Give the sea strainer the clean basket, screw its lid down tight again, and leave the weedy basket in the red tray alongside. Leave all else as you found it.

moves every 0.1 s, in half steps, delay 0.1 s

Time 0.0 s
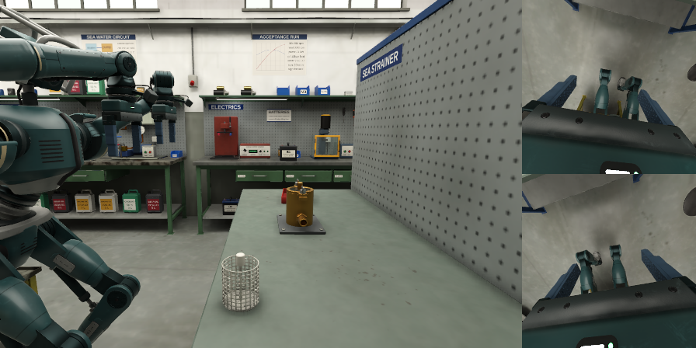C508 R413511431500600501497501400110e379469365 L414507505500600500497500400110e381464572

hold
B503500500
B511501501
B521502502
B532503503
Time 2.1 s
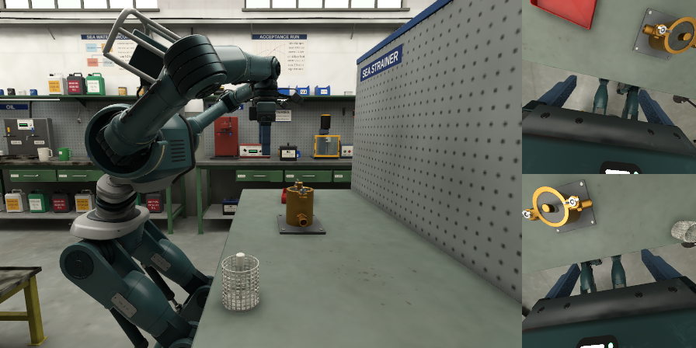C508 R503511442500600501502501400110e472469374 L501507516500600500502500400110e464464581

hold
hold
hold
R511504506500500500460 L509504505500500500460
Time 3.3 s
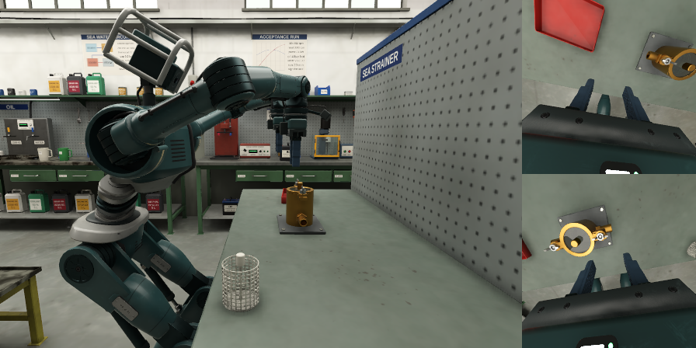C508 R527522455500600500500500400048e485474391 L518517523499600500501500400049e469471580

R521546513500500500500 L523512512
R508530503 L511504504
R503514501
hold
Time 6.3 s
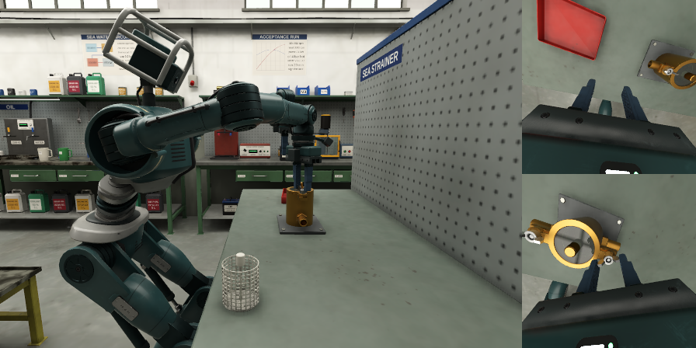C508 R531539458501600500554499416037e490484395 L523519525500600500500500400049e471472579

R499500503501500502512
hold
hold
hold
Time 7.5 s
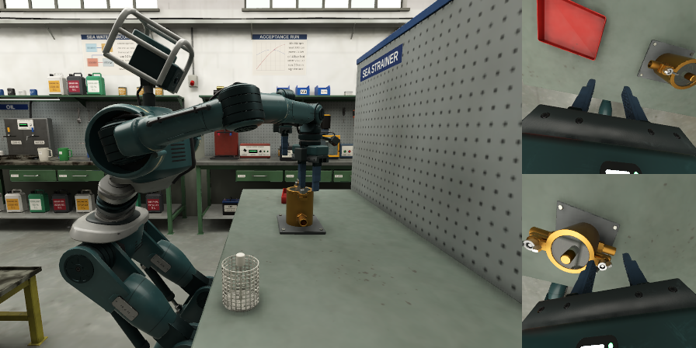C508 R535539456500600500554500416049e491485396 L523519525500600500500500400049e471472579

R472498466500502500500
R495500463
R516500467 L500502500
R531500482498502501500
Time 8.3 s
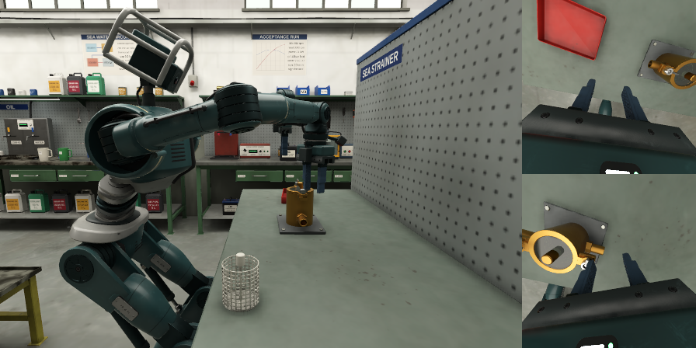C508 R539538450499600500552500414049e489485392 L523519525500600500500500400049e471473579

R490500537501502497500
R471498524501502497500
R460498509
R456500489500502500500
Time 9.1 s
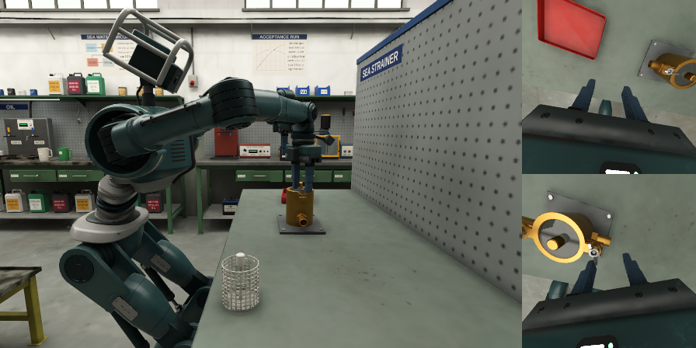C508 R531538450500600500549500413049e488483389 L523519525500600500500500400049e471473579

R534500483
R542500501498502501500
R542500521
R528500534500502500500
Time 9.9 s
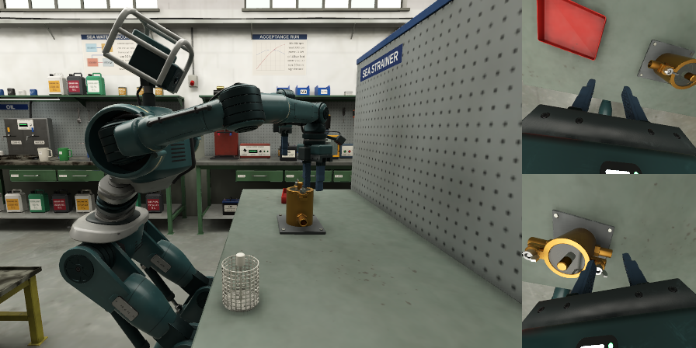C508 R538538455500600499547499412048e491485397 L523519525500600500500500400049e471472579

R453498484
R464498468501502502500
R484500463
R506500464
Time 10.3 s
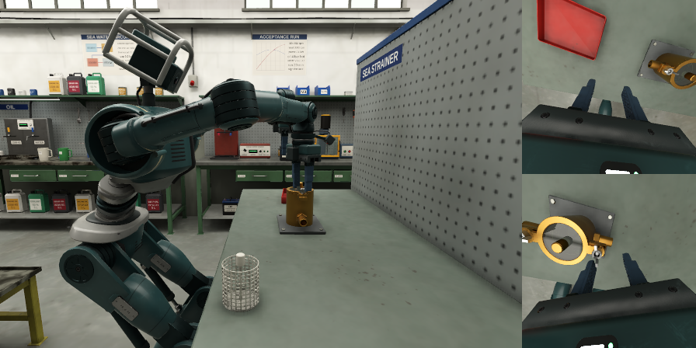C508 R530538451500600500546500411049e488484390 L523519525500600500500500400049e471473579

R519500468498502501500
R515500480
R508502492
hold
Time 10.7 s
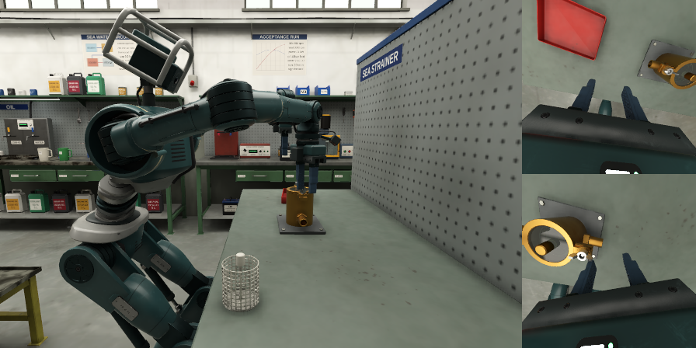C508 R533538446500600500545500411049e487485387 L523519525500600500500500400049e471473579

hold
R521500508
R540500517
R537500529500502500500e515494544
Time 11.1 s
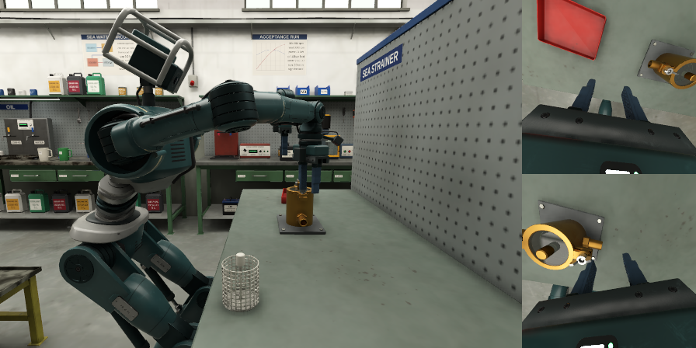C508 R536538447500600500545500411049e488485388 L523519525500600500500500400049e471473579

R524500535e512492541
R504498538502502499500e509496529
R482500534502502499500e503498512
R464498518e496494491
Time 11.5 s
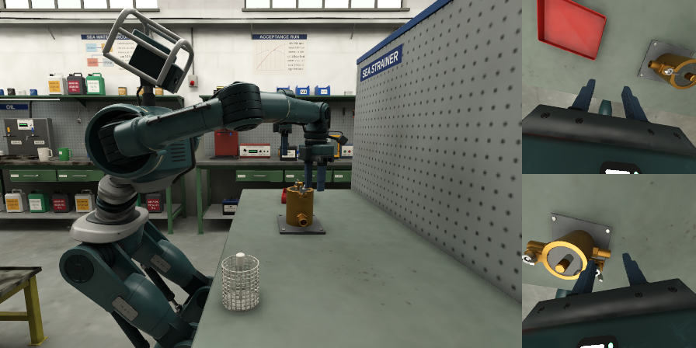C508 R539538454500600500543500410048e491484396 L523519525500600500500500400049e471472579

R455498498500502500500e489494470
R458498479
R467500469500502500500
R488500464
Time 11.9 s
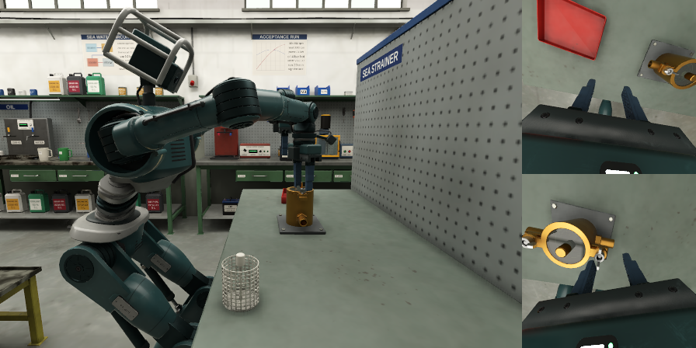C508 R531538453500600500542500409049e489483392 L523519525500600500500500400049e471472579

R510500463
R529500476499502503500
R542500492
R544502511500502500500
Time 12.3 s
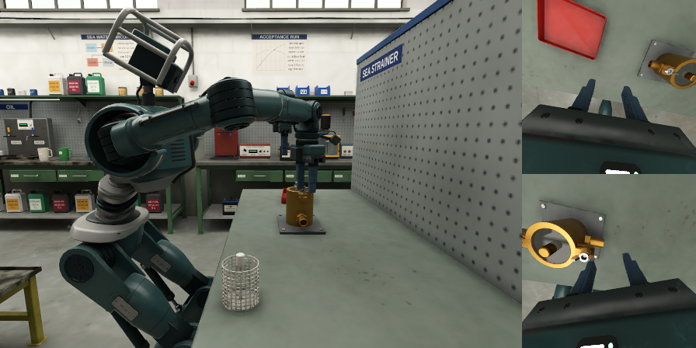C508 R534538447500600500541500409049e487484387 L523519525500600500500500400049e471472580

R538500527
R518500536
R495500537499502498500
R475500527
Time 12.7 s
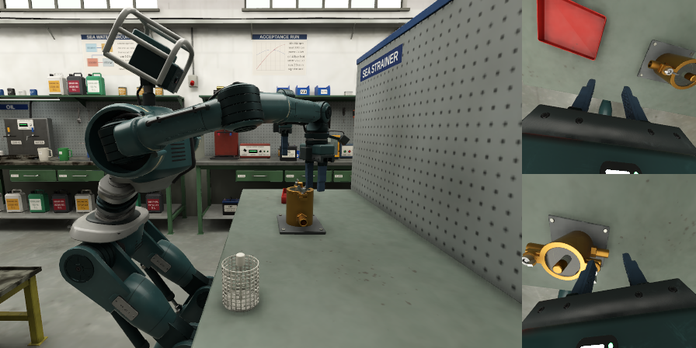C508 R540538453500600500540500408048e490485395 L523519525500600500500500400049e471472579

R461500515500502500500
R456498493
R458498479
R476500467500502500500
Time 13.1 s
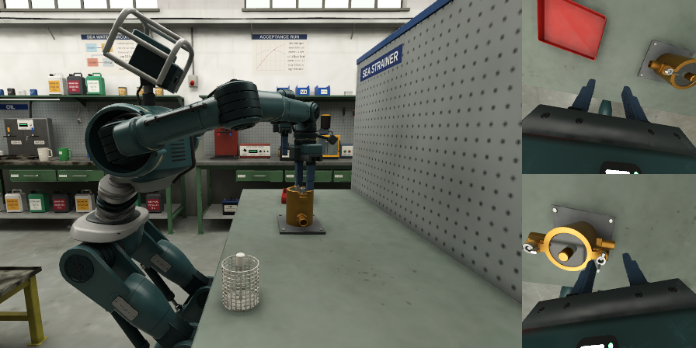C508 R531538454500600500539500408049e489484393 L523519525500600500500500400049e471472580

R497500464
R517500469501502502500
R530500480e502500504
R541500499e509496525
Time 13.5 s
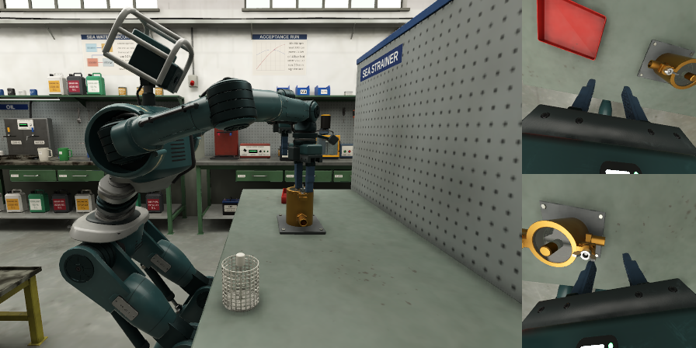C508 R532537447500600500538500407049e487484387 L523519525500600500500500400049e471472579

R543500518
R531500530
R512500536
R491500539
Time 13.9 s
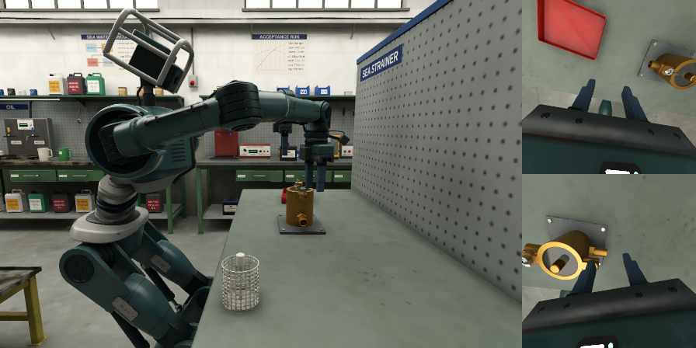C508 R539538451500600500538500407049e490484394 L523519525500600500500500400049e471473579

R479500538
R477500523499490498500
R477502508500478500500
R477504502500474500500
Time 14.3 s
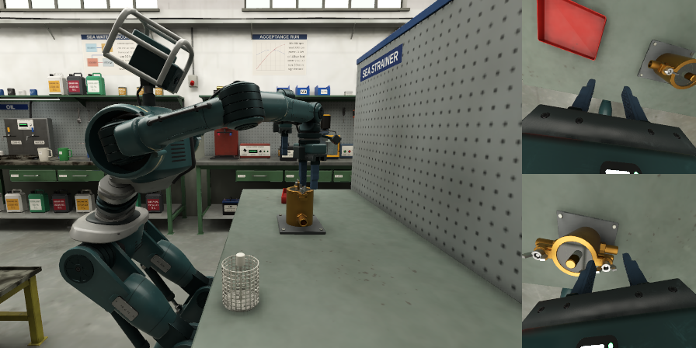C508 R535538458500600500543499410049e491484397 L523519525500600500500500400049e471473579

R478506501500476500500
R487504501500486500500
hold
hold
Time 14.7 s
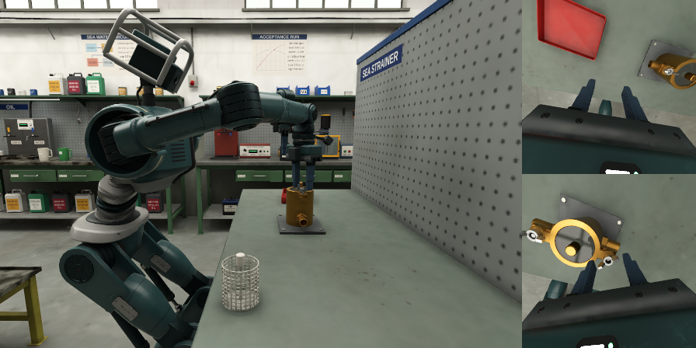C508 R532539458501600500555499416049e490484395 L523519525500600500500500400049e471473579

R500500500501472502500
R500500500501450502500
R500500500500464500500
R500500500
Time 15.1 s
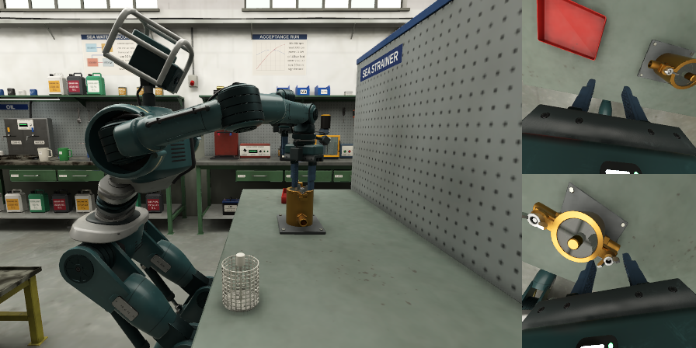C508 R532538458500600500572500431049e490485395 L523519525500600500500500400049e471473579

R500500500500498500500
hold
hold
R500500500500500500477
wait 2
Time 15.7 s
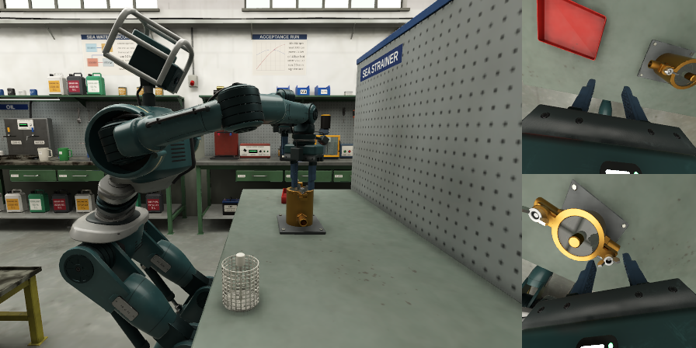C508 R532538458500600500574500433048e490485395 L523519525500600500500500400049e471473579

hold
hold
R500496500
R500494500
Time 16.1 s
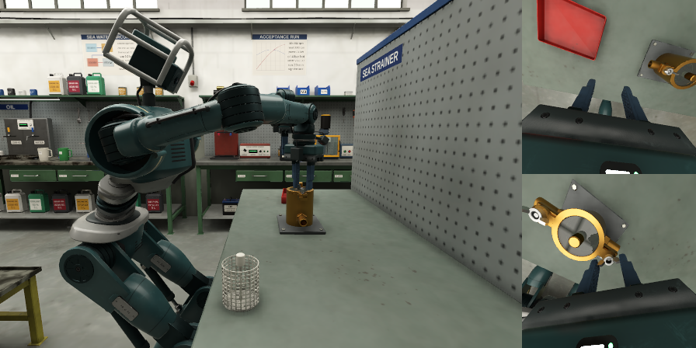C508 R532538458500600500574500433037e490485395 L523519525500600500500500400049e471473579

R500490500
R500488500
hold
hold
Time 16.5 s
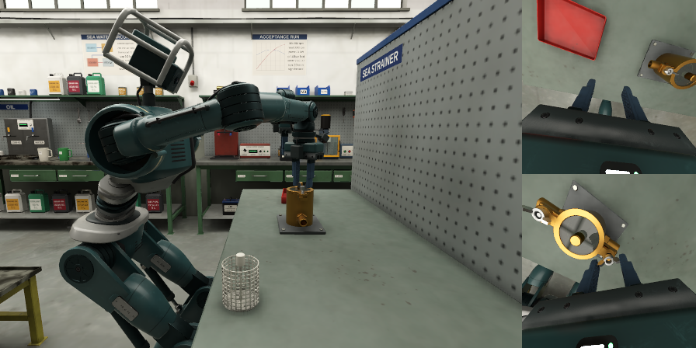C508 R532537458500600500574500433037e490484395 L523519525500600500500500400049e471473579

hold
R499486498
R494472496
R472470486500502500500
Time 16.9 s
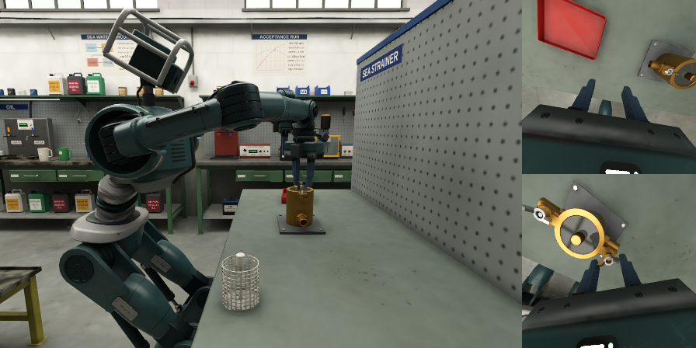C508 R532535458500600500574500433037e490484395 L523519525500600500500500400049e471473579

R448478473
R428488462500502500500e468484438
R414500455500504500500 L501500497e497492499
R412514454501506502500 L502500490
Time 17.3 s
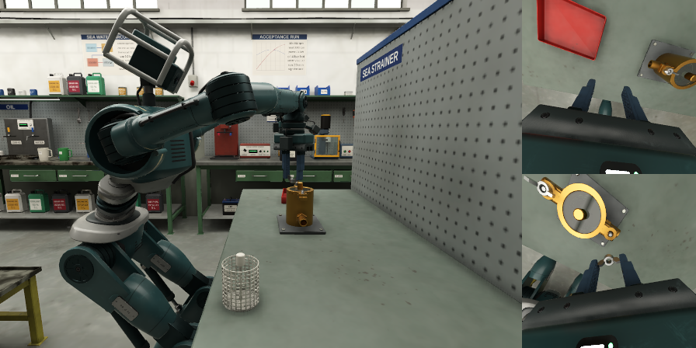C508 R521530452501600500573499432037e485480386 L523519525500600500500500400049e471473579

R414530455501506502500 L505502476
R429556464 L509504461
R447578473499504503500 L513504446
R468594481498506501500 L517506429
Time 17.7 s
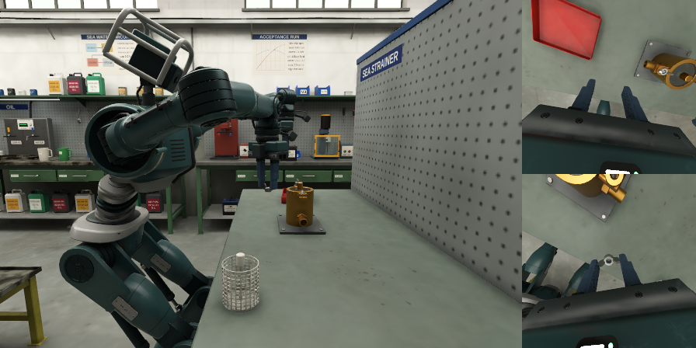C508 R503538443501600500571500429037e478483372 L524520520500600500500500400049e474471576

R483600490500504500500e501542488 L518508418
R492594497500504500500e507534501 L521508414499500498500
R498584501 L521510414e530496425
R501564502 L519520424
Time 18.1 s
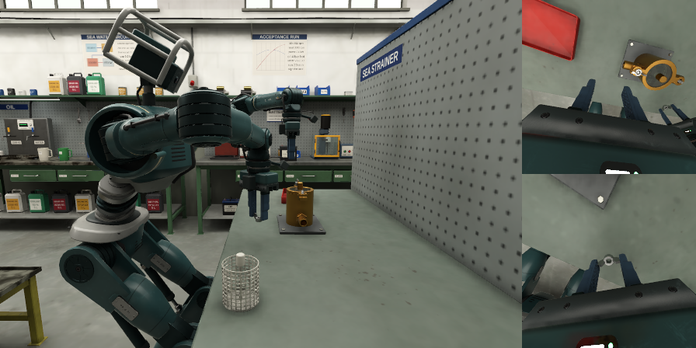C508 R498559440500600500568500427037e478492369 L528521503500600500500500400049e482471562

R500544500 L515530436
R500530500 L510538458
R500518500 L504536481
R500510500 L501526493
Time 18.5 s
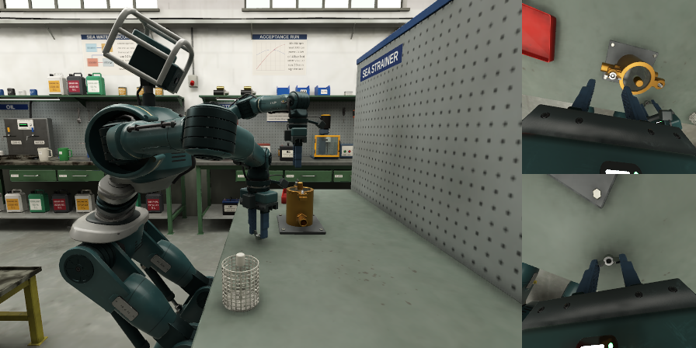C508 R499570440500600500568500426037e479497370 L531527489500600500500500400049e487473550

L499514498
hold
hold
hold
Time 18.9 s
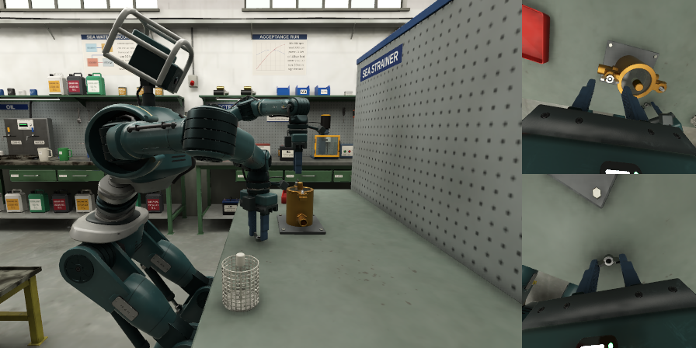C508 R499571440500600500568500426037e479497370 L531531488500600500500500400049e488474549

R500500500
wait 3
R500500500500500500512 L502512499500498500500
L501524497500494500500
L498532496
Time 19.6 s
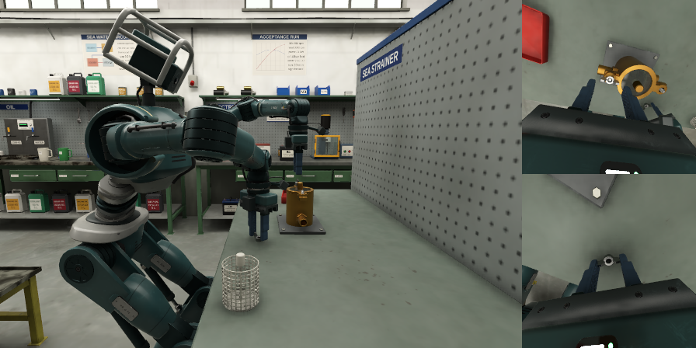C508 R499571440500600500568500426042e479497370 L531533488500600500502500400049e488475549

L499534498500498500500
L500530500500498500500
L500524500
hold
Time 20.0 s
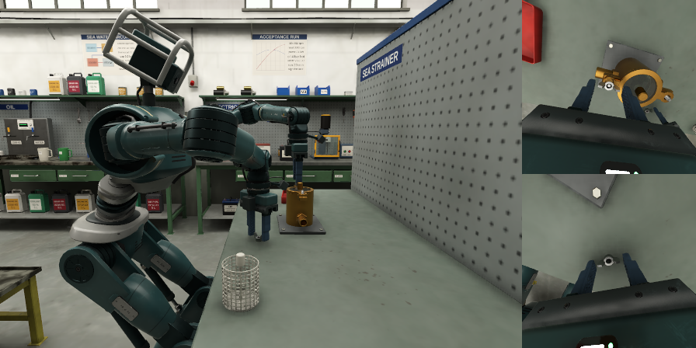C508 R499571441500600500568500426049e479497370 L531539487500600500504500400049e489478549

L500504500
hold
hold
L500500500500500500478
hold
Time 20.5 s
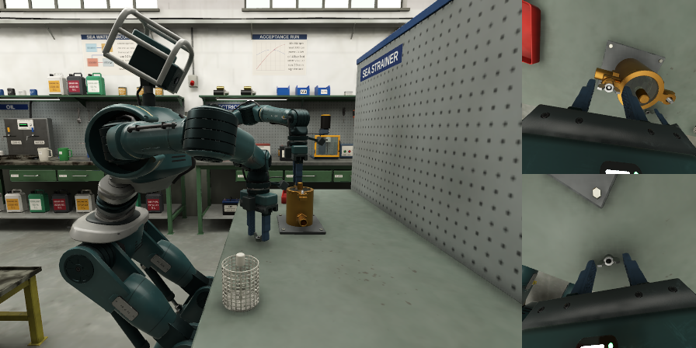C508 R499571440500600500568500426049e479497370 L531541487500600500504500400047e489479550

hold
hold
L500500500500482500500
L500500500500450500500
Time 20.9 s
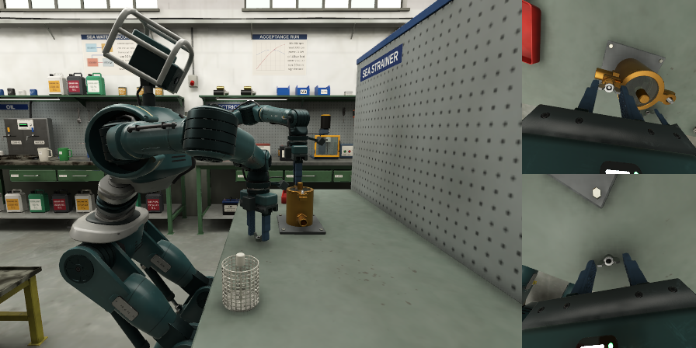C508 R499571440500600500568500426049e479497370 L531541487500600500506500400037e489479549

L500500500500430500500
L500498500500424500500e496486495
L500498500499440498500
L500498500499472498500
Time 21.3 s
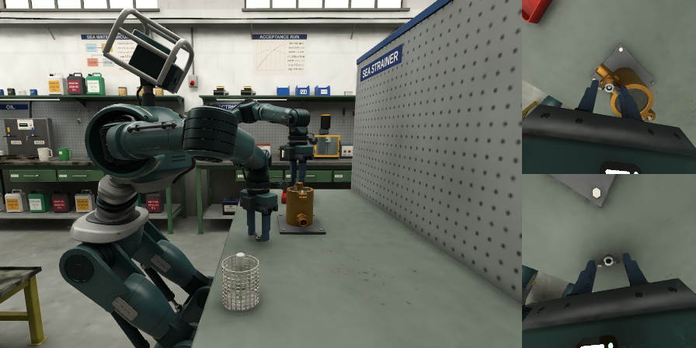C508 R499571440500600500568500426049e479497370 L531541487500600500554500416037e489477549

L500498500500492500500
hold
hold
L501498502499500498512
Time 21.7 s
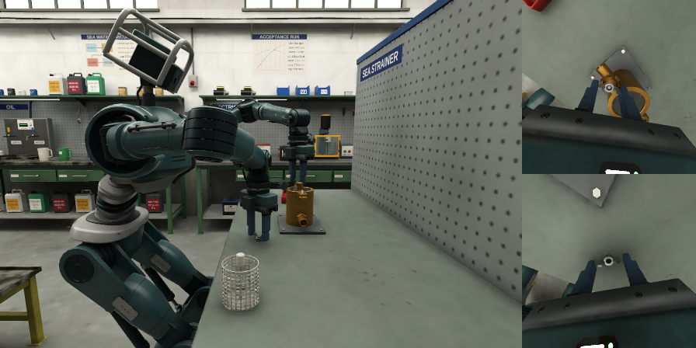C508 R499571440500600500568500426049e479497370 L531541487500600500560500420037e488476548

hold
hold
L500502500500502500500
R500494500 L490498493
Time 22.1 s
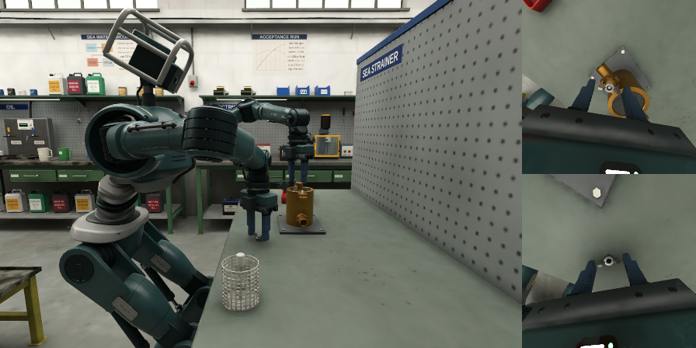C508 R499571441500600500568500426049e479497370 L531540487500600500560500420049e488476549

R500484500 L474492485
R499466498 L469490490
R499448498 L475496509
R500432500500504500500 L496498521
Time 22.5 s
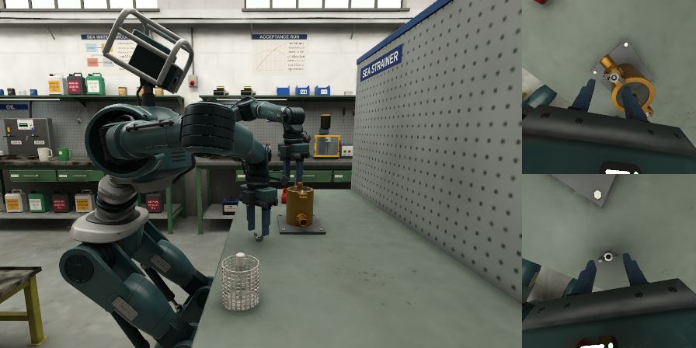C508 R498565440500600500568500426049e479496370 L526539486500600500559500419049e488475549

R501424502500510500500 L524500524
R505422498500514500500 L536500528
R510422493501516502500e487462495 L533502536e498502510
R518424487501518502500e485462496 L515502539500502500500
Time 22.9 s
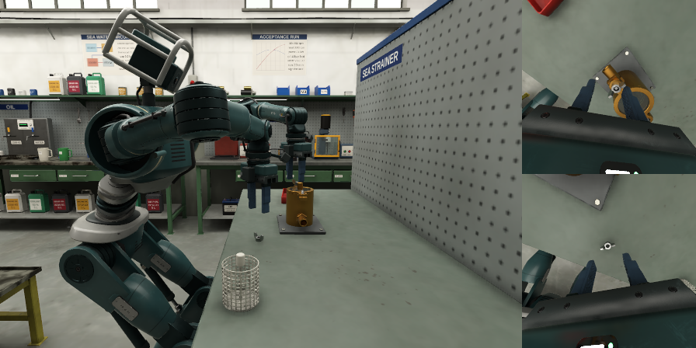C508 R499548440501600500562500421049e476489369 L531539492500600500559500419049e487475552

R526428480500518500500 L490498537
R536436473500518500500 L474498525
R546446466498518501500 L461500506
R552456459498514501500 L459500486501502502500
